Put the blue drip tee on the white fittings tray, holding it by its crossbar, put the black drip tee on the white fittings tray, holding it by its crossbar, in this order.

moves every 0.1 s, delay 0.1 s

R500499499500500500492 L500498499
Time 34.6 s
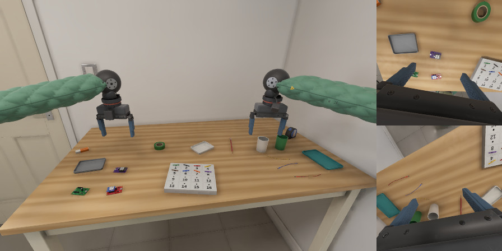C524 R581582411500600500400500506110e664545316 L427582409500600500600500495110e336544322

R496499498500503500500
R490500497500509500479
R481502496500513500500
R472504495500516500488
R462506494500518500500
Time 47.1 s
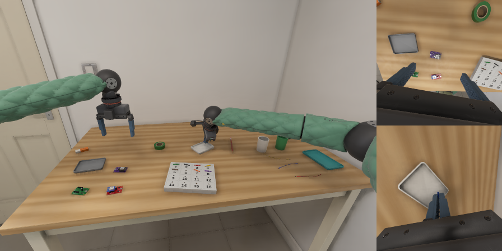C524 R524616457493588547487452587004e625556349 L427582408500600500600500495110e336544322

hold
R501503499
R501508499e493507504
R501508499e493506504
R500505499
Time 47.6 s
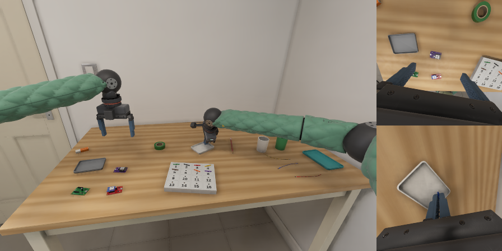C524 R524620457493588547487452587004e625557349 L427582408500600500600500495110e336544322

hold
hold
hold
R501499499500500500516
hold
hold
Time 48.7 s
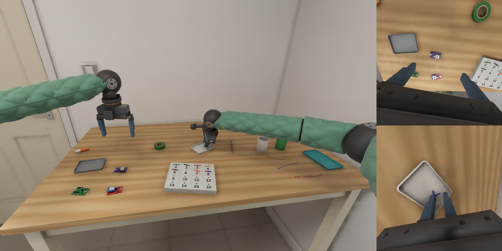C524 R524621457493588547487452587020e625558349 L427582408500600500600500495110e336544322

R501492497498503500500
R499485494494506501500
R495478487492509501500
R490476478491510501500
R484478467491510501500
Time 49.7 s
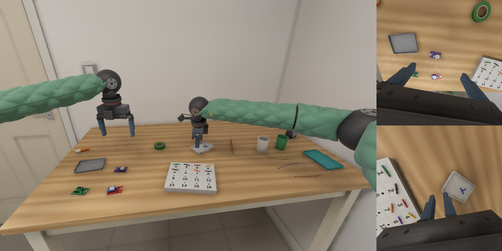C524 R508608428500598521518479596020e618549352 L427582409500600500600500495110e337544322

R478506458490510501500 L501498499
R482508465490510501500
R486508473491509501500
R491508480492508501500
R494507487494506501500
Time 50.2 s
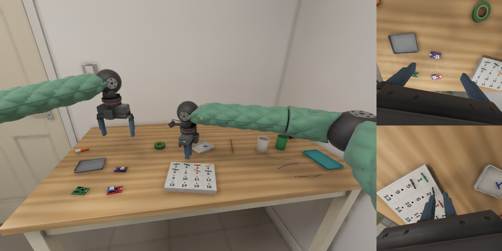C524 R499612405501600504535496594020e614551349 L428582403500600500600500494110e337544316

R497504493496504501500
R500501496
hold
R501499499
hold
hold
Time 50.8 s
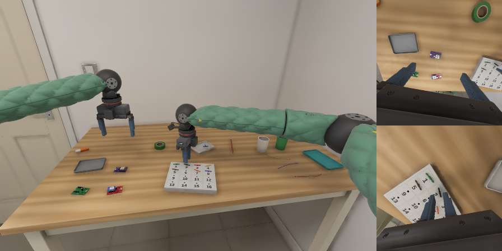C524 R499614403500600500538500592020e613553349 L428582403500600500600500494110e337544316

hold
R501502501500501500500
R500507503
R500510503
R501510502
R501508500
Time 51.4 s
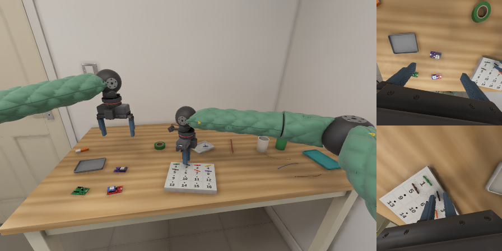C524 R498618405500600500539500592020e612555350 L428582403500600500600500494110e337544316

R501505499
R501502498
hold
R500499499
R500499499500501500480
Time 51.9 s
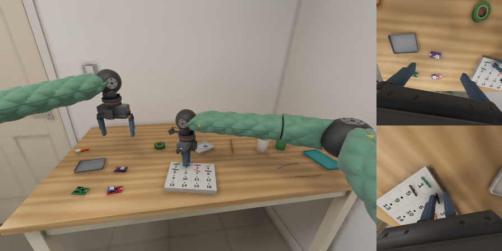C524 R498620405500600500539500592020e612556350 L428582403500600500600500494110e337544316

R501499499
hold
R501498499
hold
hold
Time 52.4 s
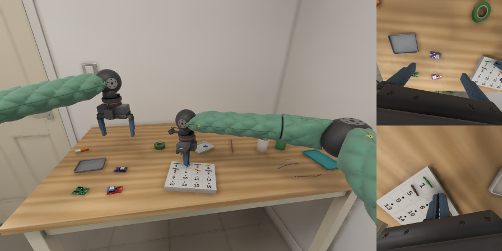C524 R498620405500600500540500592004e612556350 L428582403500600500600500494110e337544316

hold
hold
hold
hold
hold
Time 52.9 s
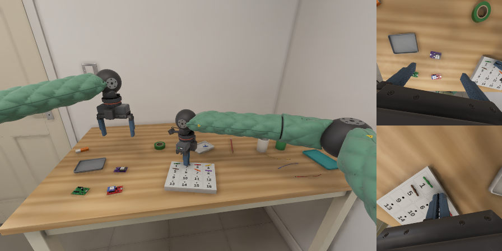C524 R498620405500600500540500592004e612556350 L428582403500600500600500494110e337544316

hold
hold
R501491498
R501485498
R501488498
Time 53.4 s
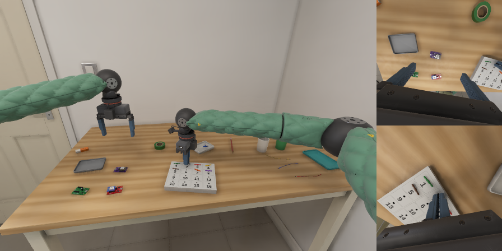C524 R498617405500600500540500592004e612555349 L428582403500600500600500494110e337544316

hold
hold
hold
hold
hold
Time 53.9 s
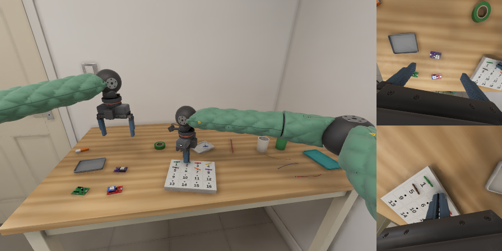C524 R498616405500600500540500592004e613554349 L428582403500600500600500494110e337544316

hold
R501502499
R501505499
R501506499
R500504499
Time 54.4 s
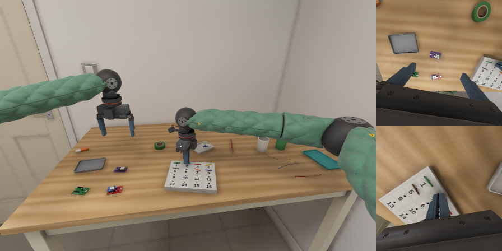C524 R498618405500600500540500592004e612556350 L428582403500600500600500494110e337544316

R500502499
hold
R501493498e495498502
R501487498
R501488499
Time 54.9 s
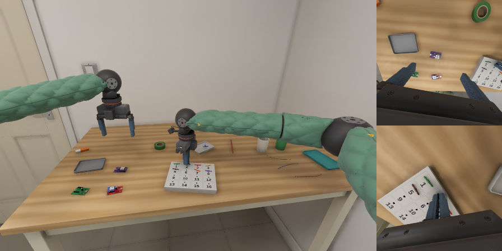C524 R498618410500600500540500592004e612554355 L427582408500600500600500495110e337544322

hold
hold
hold
hold
hold
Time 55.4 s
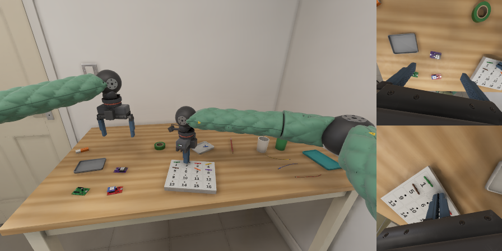C524 R498617410500600500540500592004e612554355 L427583409500600500600500495110e337544322

hold
R501502499
R501506499
R501506499
R501503499
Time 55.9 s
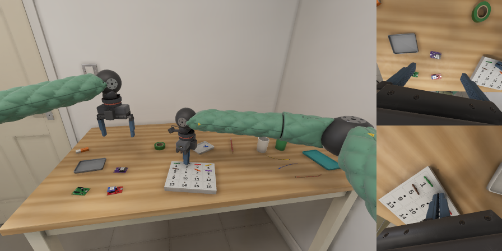C524 R498619410500600500540500592004e612556355 L427583409500600500600500495110e337544322

R501501499
hold
R500493499
R500487499
R501489499
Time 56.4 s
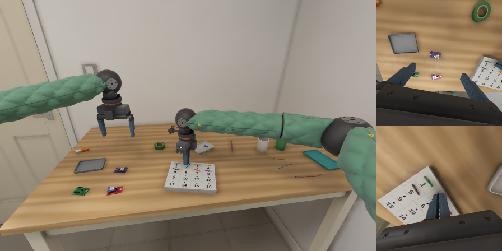C524 R498618410500600500540500592004e612555355 L427583409500600500600500495110e337544322

hold
hold
hold
hold
hold
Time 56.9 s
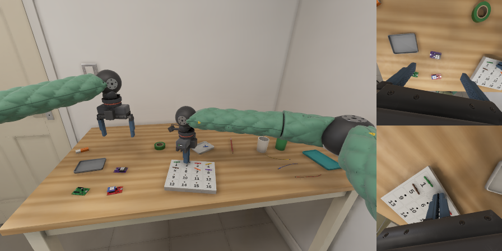C524 R498617410500600500540500592004e612555355 L427583409500600500600500495110e337544322

hold
R501502499
R501506499
R501506499
R500503499
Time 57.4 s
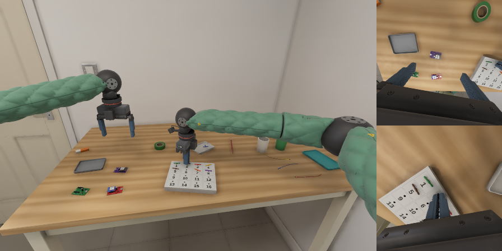C524 R498619411500600500540500592004e612556355 L427583409500600500600500495110e337544322

R500501498
hold
R501493498
R501487499
R501489499
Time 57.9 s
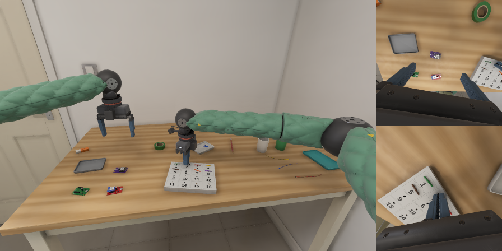C524 R498618410500600500540500592004e612555355 L427583408500600500600500495110e337544322

hold
hold
hold
hold
hold
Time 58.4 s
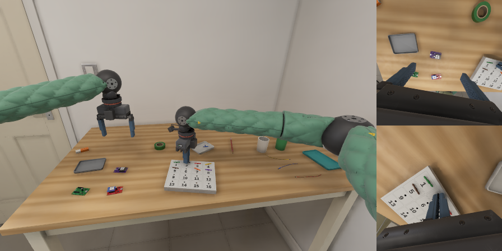C524 R498617410500600500540500592004e612555355 L427583409500600500600500495110e337544322

hold
R501502499
R501505499
R501506499
R500503499
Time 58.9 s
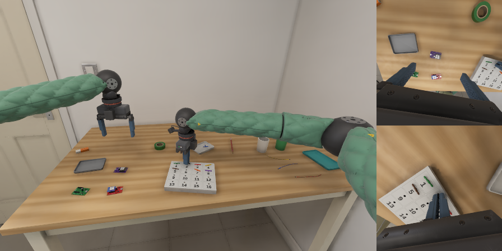C524 R498619410500600500540500592004e612556355 L427583409500600500600500495110e337544322

R500501499
hold
R501493499
R501487499
R501490499
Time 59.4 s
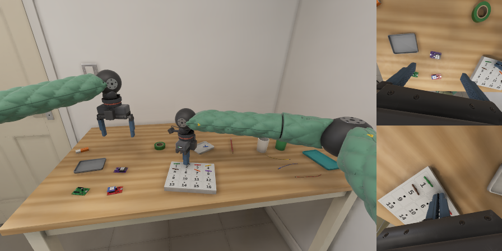C524 R498618410500600500540500592004e612555355 L427583409500600500600500495110e337544322

hold
R501498499
hold
hold
hold
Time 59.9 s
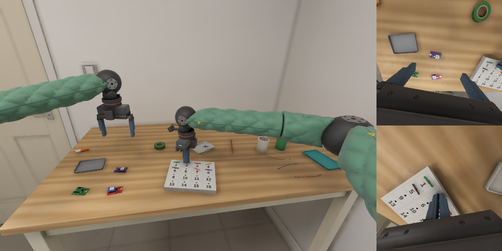C524 R498617410500600500540500592004e612555355 L427583409500600500600500495110e337544322

hold
R501502499
R501506499
R501506499
R501503499
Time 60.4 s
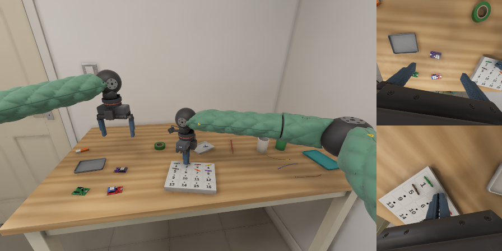C524 R498619411500600500540500592004e612556356 L427583409500600500600500495110e337544322

R501501498
hold
R500493499
R500487499
R501489499
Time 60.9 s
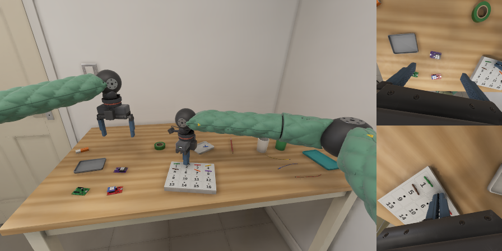C524 R498618410500600500540500592004e612555355 L427583409500600500600500495110e337544322

hold
hold
hold
hold
hold
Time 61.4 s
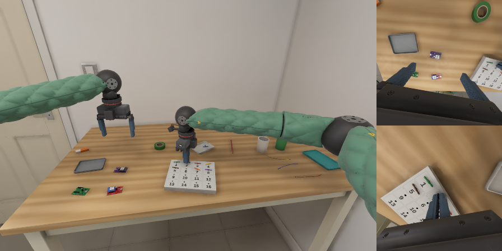C524 R498617410500600500540500592004e612555355 L427583409500600500600500495110e337544322

hold
R501502499
R501506499
R501506499
R500503499
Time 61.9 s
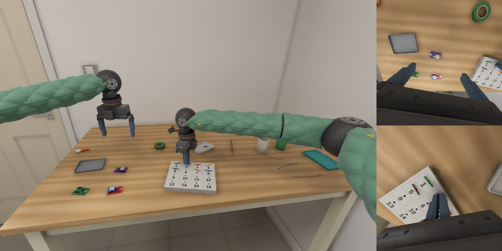C524 R498619411500600500540500592004e612556355 L427583409500600500600500495110e337544322

R501501499
hold
R501493499
R501487499
R501489499
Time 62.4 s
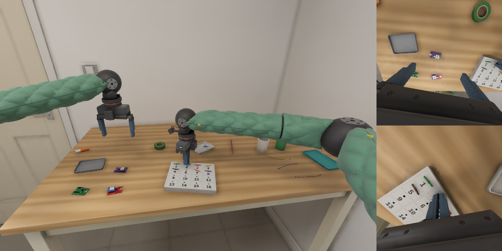C524 R498618411500600500540500592004e612556355 L427583409500600500600500495110e337544322

hold
hold
hold
hold
hold
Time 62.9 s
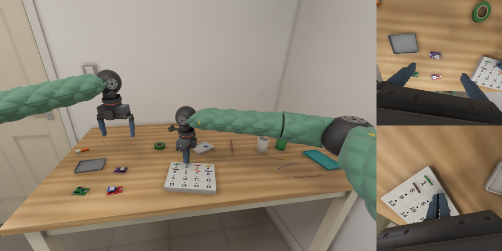C524 R498617411500600500540500592004e612555355 L427583409500600500600500495110e337544322

hold
hold
hold
hold
hold
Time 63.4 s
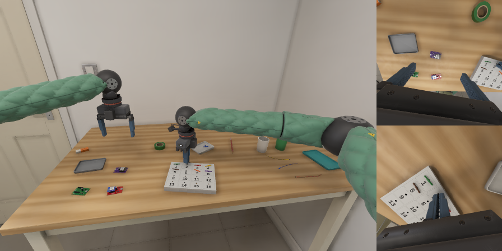C524 R498617411500600500540500592004e612555355 L427583409500600500600500495110e337544322

hold
hold
hold
hold
hold
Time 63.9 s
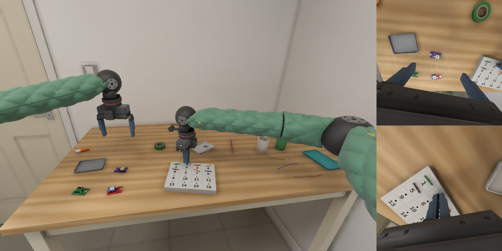C524 R498617411500600500540500592004e612555355 L427582409500600500600500495110e337544322

hold
hold
hold
hold
hold
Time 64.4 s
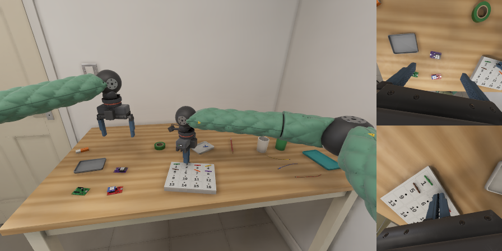C524 R498617411500600500540500592004e612555355 L427583409500600500600500495110e337544322

hold
hold
hold
hold
hold
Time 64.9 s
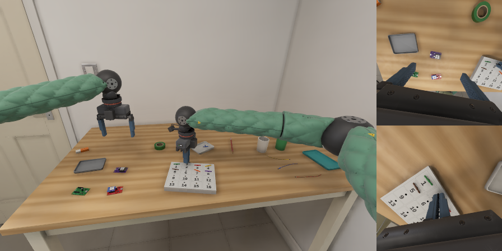C524 R498617411500600500540500592004e612555355 L427582409500600500600500495110e337544322

hold
hold
hold
hold
hold
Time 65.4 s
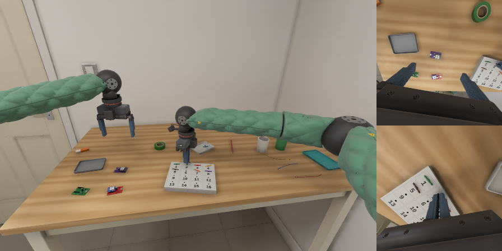C524 R498617411500600500540500592004e612555355 L427583409500600500600500495110e337544322

hold
hold
hold
hold
hold
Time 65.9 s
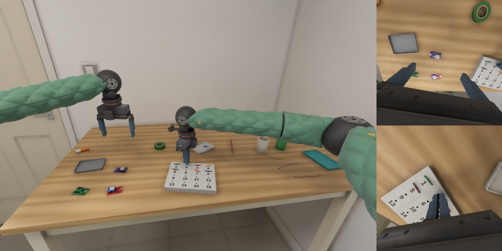C524 R498617411500600500540500592004e612555355 L427583409500600500600500495110e337544322

hold
hold
R500498499
R501491500
R502484503e496494501
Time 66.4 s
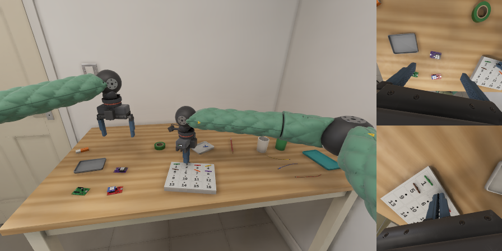C524 R498616411500600500540500592004e612555355 L427583409500600500600500495110e337544322

R506482513503500499500e493490502
R511483525505500498500
R515488535508500497500
R517495541510500496500
R518499544511500495500
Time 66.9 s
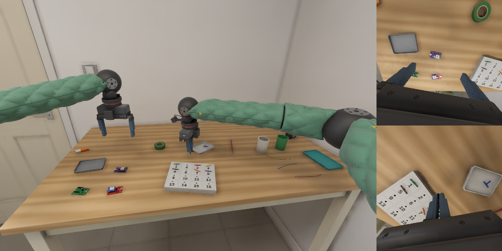C524 R504609426505599511540488591004e611549356 L427582409500600500600500495110e337544322

R518501543512500495500
R517505542512500495500
R516508540512499495500
R514511535512499495500
R511512526511500496500
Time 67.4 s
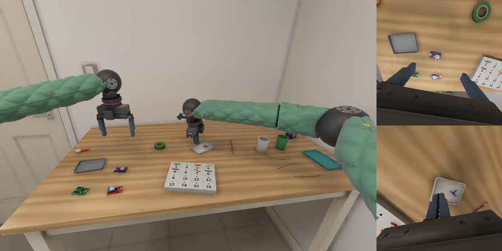C524 R512613449514594531537466587004e607549357 L427582408500600500600500495110e337544322

R508510517509500497500
R505507509506500498500
R502503503503500499500
hold
R500498499501500500500
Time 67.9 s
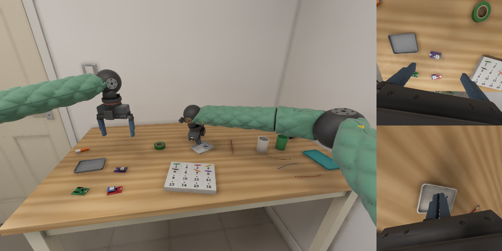C524 R514617454517590539536457583004e606550357 L427582408500600500600500495110e337544322

hold
hold
hold
hold
hold
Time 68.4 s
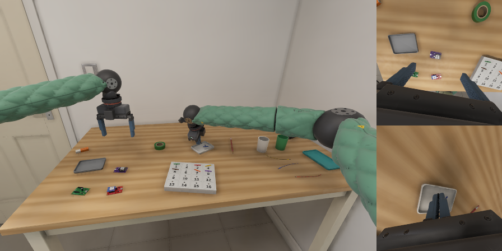C524 R514617454517590540536457583004e607550357 L427582408500600500600500495110e337544322

R501504499
R501508499
R501508499
R501505498
R501503498
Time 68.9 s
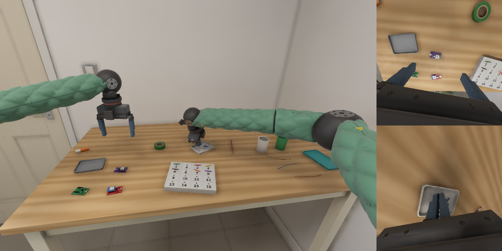C524 R514621454517590540536457583004e606552357 L427582408500600500600500495110e337544322

hold
hold
hold
R501499499500500500516
hold
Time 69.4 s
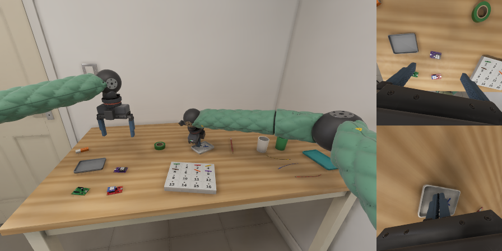C524 R514621454517590540536456583004e606552357 L427582408500600500600500495110e337544322

hold
hold
R501496499
R501489499
R501481499500500500515e493495502
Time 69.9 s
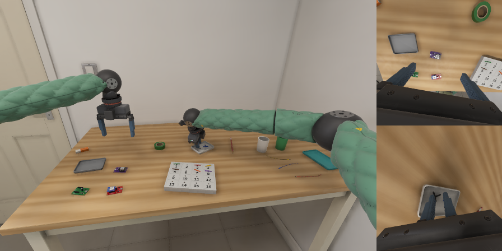C524 R515620454517590540536456583020e607551357 L427582408500600500600500495110e337544322

R501471498e494490501
R500461499500500500515e492485501
R500453499
R501451499500500500510
R501456499
